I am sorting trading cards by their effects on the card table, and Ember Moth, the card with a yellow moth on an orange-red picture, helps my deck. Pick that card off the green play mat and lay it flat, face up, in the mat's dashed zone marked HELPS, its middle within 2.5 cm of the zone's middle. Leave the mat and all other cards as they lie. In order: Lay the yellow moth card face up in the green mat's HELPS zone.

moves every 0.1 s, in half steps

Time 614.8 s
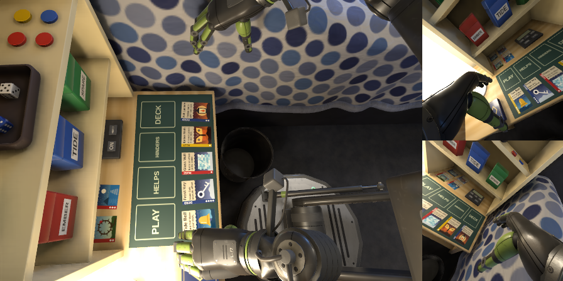C571 R515606344500600500400500495096t515488623i521606624m504606625r487607622l472604602e605586367 L510625242501600500600499506096t515512623i521394624m504394625r487393622l472396602e531577167

R501498497 L501498497
R501500497
R502506499e501514496
R500518500503502501500e499532490
R497530497504504501500e492548484
R494540487504502501500e485562476
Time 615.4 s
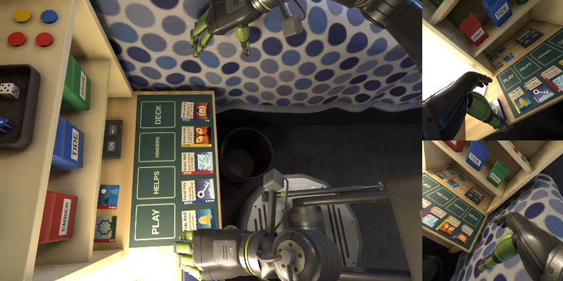C571 R514611344500600501400500497096t515488623i521606624m504606625r487607622l472604602e604592365 L510625242501600499600499506096t515512623i521394624m504394625r487393622l472396602e531577167

R485542476505498502500e478570467
R479538463505496502500e468572462
R473530452505494502500e459566461
R471520449504494505500e459556461
R475510454504494505500e465540468
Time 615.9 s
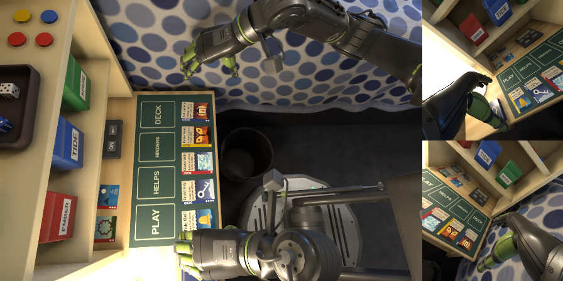C571 R508620334497600505400498493096t515488623i521606624m504606625r487607622l472604602e595609355 L509625242501600499600499506096t515512623i521394624m504394625r487393622l472396602e531577167

R484504467503496503500e475524477
R494500483e490512489
R500498494
L502498499
hold
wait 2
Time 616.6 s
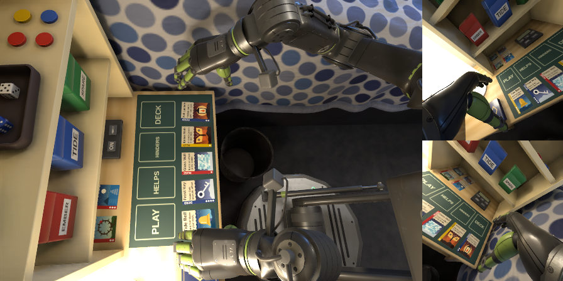C571 R505621329496600506400496491096t515488623i521606624m504606625r487607622l472604602e592612352 L509625242501600499600499505096t515512623i521394624m504394625r487393622l472396602e531576167

hold
R503494497
hold
hold
hold
R492514488504500499500t500506501i500494501m500493500r500493500l500495503
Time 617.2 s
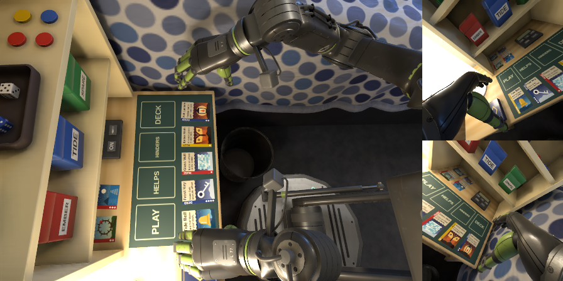C571 R505621329496600507400496491096t515488623i521605624m504606625r487606622l472604602e592612352 L509625242501600499600499505096t515512623i521394624m504394625r487393622l472396602e531576167

R479534476504500494500t500512501i500488501m500488500r500488500l500491505
R469550464506502492500t500512501i500486501m500488500r500488500l501491504
R464560457509504488500t500512500i500489500m500488500r500488500l501490504
R461566456509502488500t500512500i500489500m500488500r500488500l500492503
R461568456509502488500t500512500i500489500m500488500r500488500l500484502
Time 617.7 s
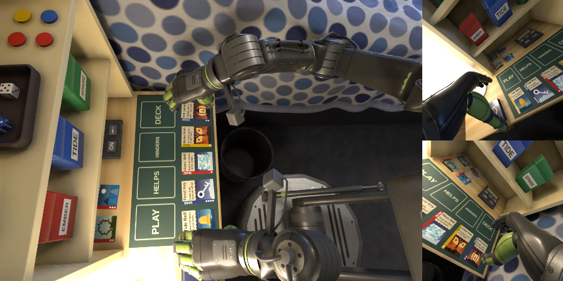C571 R496637319506599513400507493063t515507624i521585626m504586625r488586622l472589609e582616346 L509625242501600499600499506096t515512623i521394624m504394625r487393622l472396602e531576167

R467572461507502491500t500512500i500489500m500488500r500488500l500486501
R474574467506502494500t500511500i500488500m500488500r500488500l500490499
R482570479505502496500t500510500i500488500m500488500r500488500l500491499
R489562487503500497500t500509500i500494500m500495500r500495500l500496500
R495550491502500499500t500502500i500495500m500495500r500495500l500495500
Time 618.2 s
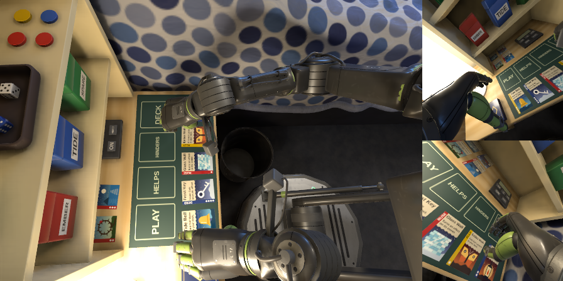C571 R490656313513598518401514495032t515523625i521570626m504571625r488571622l472572609e576622337 L509625242501600499600499506096t515512623i521394624m504394625r487393622l472396602e531576167

R500538494t500503500m500497500 L502498499
R501518497t500502499i500497499m500499499
R502504499500500500500t501513497i500493498m500497499
Rt500504500i500498500m500499500
Rt501509498i500496499m500496499
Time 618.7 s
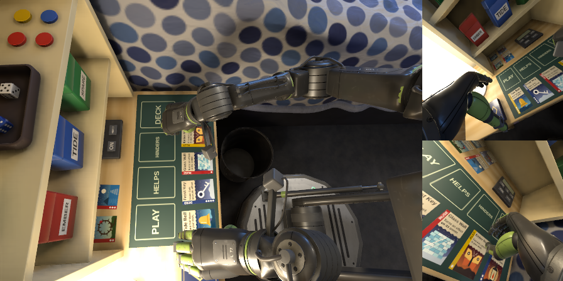C571 R490660313513598518401514495020t516530623i521564625m504567625r488568622l472570609e577623336 L509625242501600499600499505096t515512623i521394624m504394625r487393622l472396602e531576167

Rt499495502i500504501m500500501
R501502497
R501506497t499494501
R501508497t500498500
R501508497
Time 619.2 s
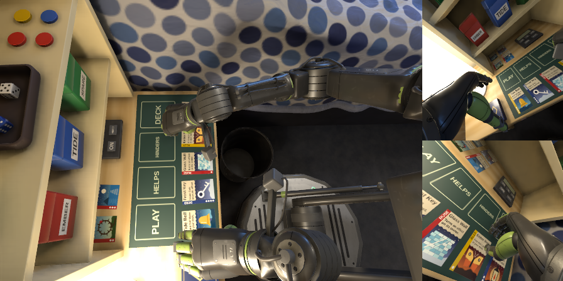C571 R490661312512598518401514495026t515526624i521567625m504567626r488568622l472570609e577623335 L509625242501600499600499505096t515512623i521394624m504394625r487393622l472396602e531576167

R501510497
R501510497
R502508499
R502508499
R502510499
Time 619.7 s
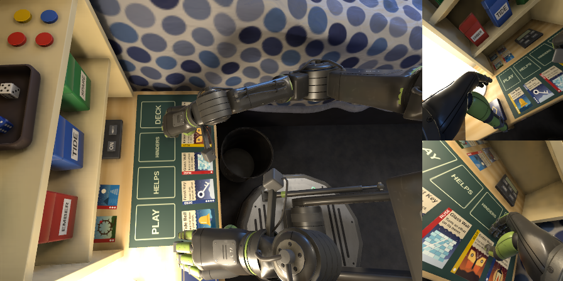C571 R490664312512598518401513495025t515526624i521567625m504567626r488568622l472570609e578624335 L509625242501600499600499505096t515512623i521394624m504394625r487393622l472396602e531576167

R501510497
R502496499
hold
hold
hold
hold
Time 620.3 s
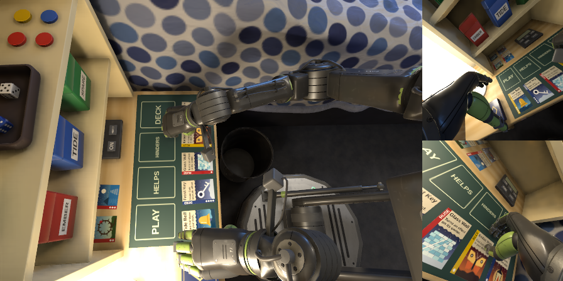C571 R490664312512598518401513495026t515526624i521567625m504567626r488568622l472570609e578624335 L509625242501600499600499505096t515512623i521394624m504394625r487393622l472396602e531576167

hold
R508498497
R520500497
R529502498
R532502500
R532502500
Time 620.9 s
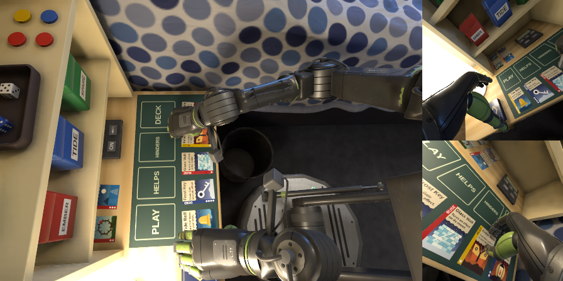C571 R495664312512598518401513495026t515526624i521568625m504567626r488568622l472570609e582624337 L510625242501600499600499506096t515512623i521394624m504394625r487393622l472396602e531576167

R530500500501500497500
R530502500
R530502500
R532500500
R532500500
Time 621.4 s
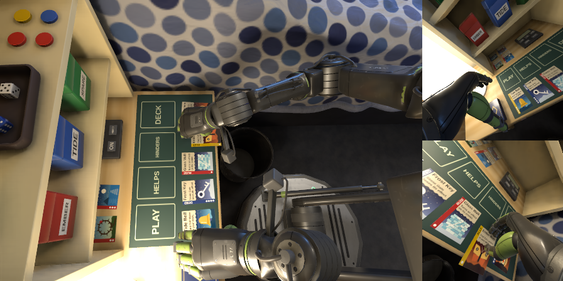C571 R502664312512598518401513495026t515526624i521568625m504567626r488568622l472570609e588624339 L509625242501600499600499506096t515512623i521394624m504394625r487393622l472396602e531576167

R525502500
R517502500i501499500
R507500502
R498500501
R493500498
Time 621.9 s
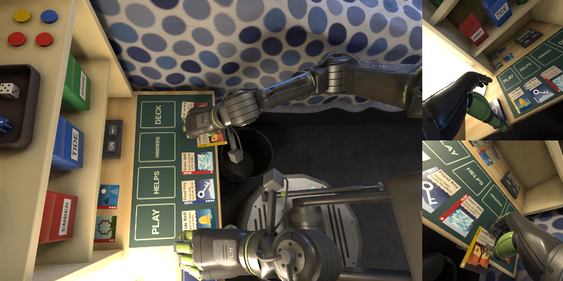C571 R505664313512598518401513495025t515526624i522567625m504567626r488568622l472570609e590624340 L510625242501600499600499505096t515512623i521394624m504394625r487393622l472396602e531576167

hold
Ri500501500
Ri500502500
hold
R502494499499500504500i499503501
R502484499496498514500
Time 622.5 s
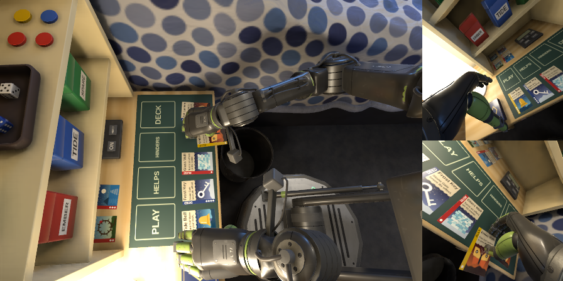C571 R504664312511598518401512495026t515526624i521567625m504567626r488568622l472570609e590624340 L509625242501600499600499505096t515512623i521394624m504394625r487393622l472396602e531576167

R511478500493496523500
R523480500491494529500i500499500
R534486499488494534500
R538492499488494534500
R540494499488494534500
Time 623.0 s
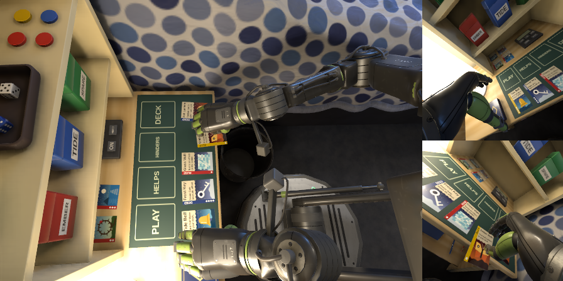C571 R510660313482598509402483491026t515526624i521567626m504567626r488568622l472570609e609621345 L510625242501600499600499505096t515512623i521394624m504394625r487393622l472396602e531576167

R542496498488494534500
R542498500488496534500
R540502501490496533500
R539504501491494535500
R539506503489494536500
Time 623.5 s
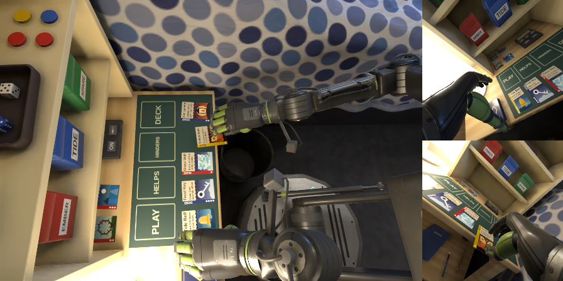C571 R520661314452588499413452489026t515526624i521567626m504567626r488568622l472570609e634619338 L510625242501600499600499506096t515512623i521394624m504394625r487393622l472396602e531576167

R539508503488496534500
R535510503490496531500
R523516500491496529500
R509530501494496525500
R493532498495496517500
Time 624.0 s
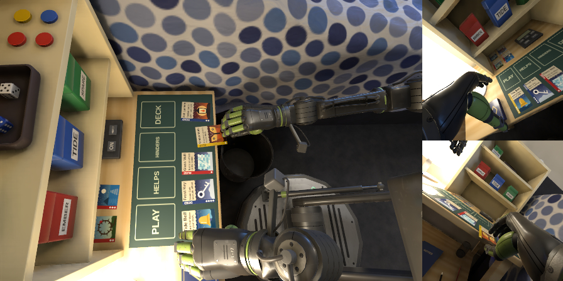C571 R526666314431572491429431490026t515526624i521567626m504567626r488568622l472570609e645620327 L510625242501600499600499506096t515512623i521394624m504394625r487393622l472396602e531576167

R477518495498498507500
R468506494
R470500493
R480500496500500500500
R492498496
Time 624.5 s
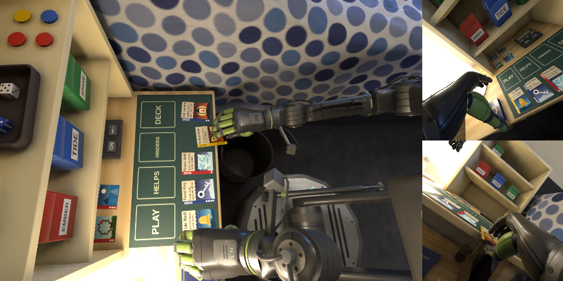C571 R519668313430571490430429490026t515526624i521567626m504567626r488568622l472570609e639624326 L510625242501600499600499505096t515512623i521394624m504394625r487393622l472396602e531576167

hold
hold
hold
Rt500505500i500494500m500494500r500495500l500495500
R500496500
R499494498i500494500m500494500r500495500l500495500
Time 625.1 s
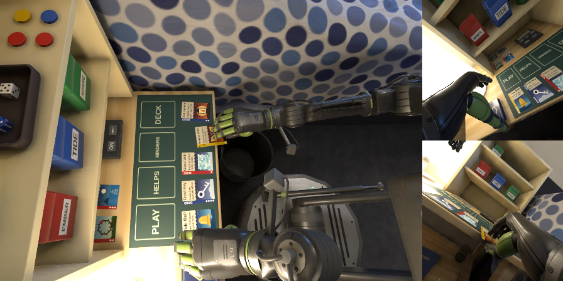C571 R519668313430571490430429491016t515530624i521562626m504562626r488564622l472566609e639624326 L510625242501600499600499505096t515512623i521394624m504394625r487393622l472396602e531576167

R499492498t500504500i500494500m500494500r500495500l500495500
Rt500504500i500494500m500494500r500495500l500495500
R500494500t500504500i500493499m500494499r500494500l500495500
R500494500t500504500i500493499m500494499r500494500l500495500
R499494498t500505500m500495500r500494500l500495500
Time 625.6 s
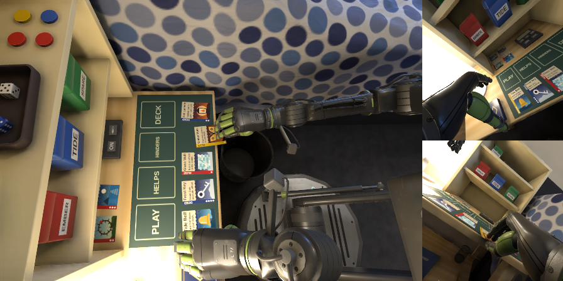C571 R519666313430571490430429490003t515535625i521553625m504553625r488555622l472558609e640624327 L510625242501600499600499506096t515512623i521394624m504394625r487393622l472396602e531576167

R499494498t500502500i500499500m500500499r500493500l501492500
Rt500505498i500499499m500500499
R500496500t501509496i500496498m500499498
R500494500t501509496l500499500
R501486497i499494498m500496499r500498500l500499500
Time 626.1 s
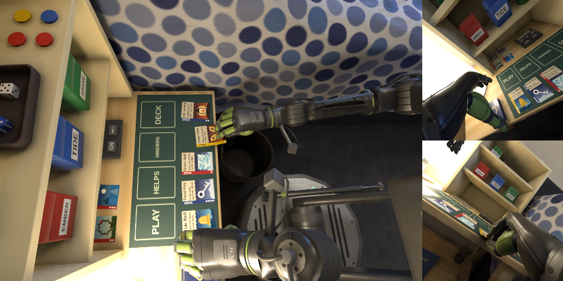C571 R519665313430571490430429491000t515539623i521553625m504553624r488549622l473551609e640623327 L510625242501600499600499506096t515512623i521394624m504394625r487393622l472396602e531576167

R499472498t501507498
R497456499
R495446498
R492446496i500494498
R490452495
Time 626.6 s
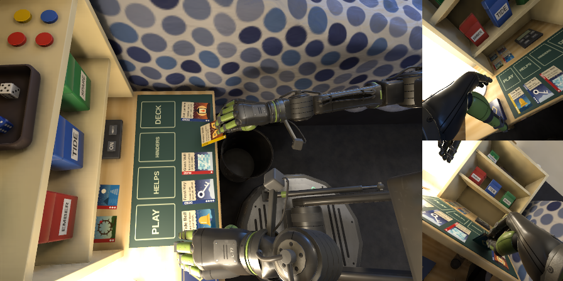C571 R518653313430571490430429490000t515540623i521552625m504551625r487548622l473550609e641620330 L510625242501600499600499505096t515512623i521394624m504394625r487393622l472396602e531576167

R489466498
R490478497
hold
hold
R499498498
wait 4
R497500499
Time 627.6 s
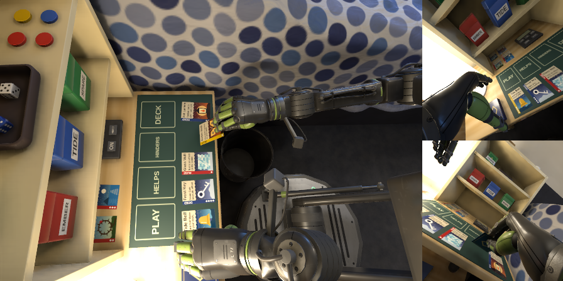C571 R516649313430571490430429491000t515540623i521551625m504551625r487548622l473550609e640620332 L510625242501600499600499505096t515512623i521394624m504394625r487393622l472396602e531576167

hold
hold
hold
R483496481500502500500
R461496461500504500500
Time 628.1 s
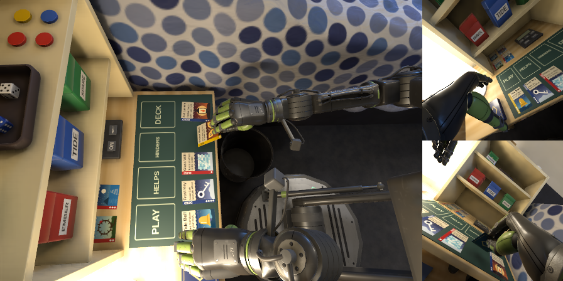C571 R514649310430570491430429491000t515540623i521551625m504551625r487548622l473550609e638622331 L510625242501600499600499506096t515512623i521394624m504394625r487393622l472396602e531576167

R440496443500506500500
R429496431502506499500
R426494426502506499500
R424494427500506500500t500506498i499493497m501497498l500499500
R424496427501506502500
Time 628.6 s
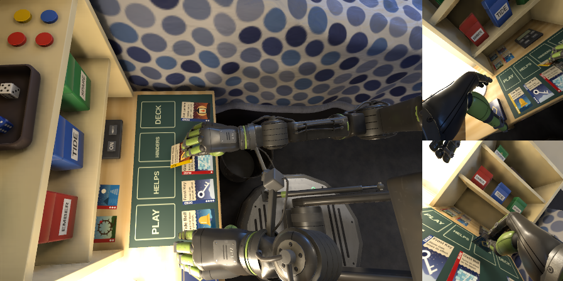C571 R494649292430571495429429495000t515540623i521551625m504551624r487548622l473550609e621637314 L510625242501600499600499506096t515512623i521394624m504394625r487393622l472396602e531576167

R426496428501506502500
R433500435500506500500
R440504443500506500500
R454510454
R470516468
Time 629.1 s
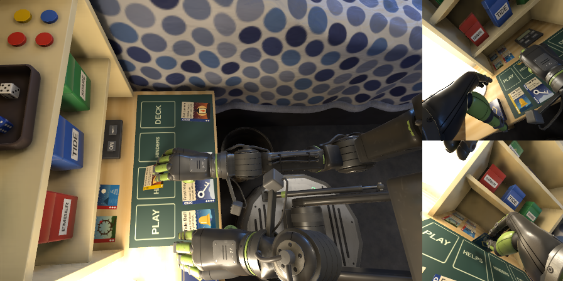C571 R478651277430571498429430498000t515539623i520551625m505551624r487548622l473549609e604643292 L509625242501600499600499506096t515512623i521394624m504394625r487393622l472396602e531576167

R485524486
R495530498
R506534500
R513534500
R518532502
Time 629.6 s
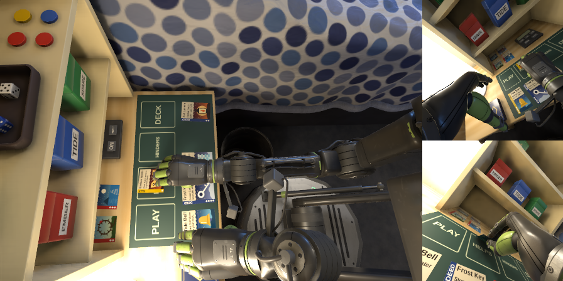C571 R478660276430571498429429498000t515539623i520550625m505551624r487548622l473549609e603643288 L509625242501600499600499505096t515512623i521394624m504394625r487393622l472396602e531576167

R520528502
R513514500
R506504500t501508498i500495498m499498500
hold
hold
